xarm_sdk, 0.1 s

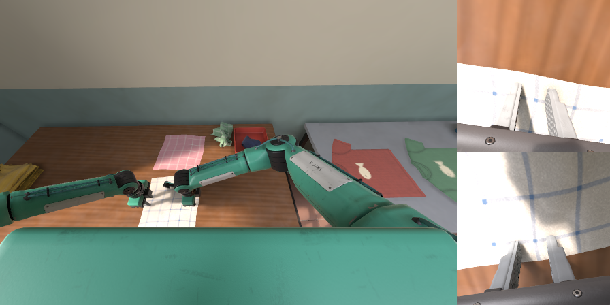R 376 171 793, 0 0 -100, 100 1 0, 30. L 371 389 793, 0 0 -100, 100 1 0, 29. Base. Head 0 54. Camera 125 2 1539, 58 0 -81, 0 -100 0
right.set_servo_cartesian([375.9, 171.1, 793.2, -179.9, -0.1, 90.6])
right.set_gripper_position(232)
left.set_servo_cartesian([371.0, 388.8, 793.2, 179.9, 0.0, 90.7])
left.set_gripper_position(221)
base.move(0.0, 0.0, 0.0)
head.move(0.0, 54.3)

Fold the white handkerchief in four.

right.set_servo_cartesian([376.8, 170.9, 792.3, -179.9, -0.2, 90.5])
right.set_gripper_position(154)
left.set_servo_cartesian([370.9, 388.7, 791.0, 180.0, 0.1, 90.7])
left.set_gripper_position(144)
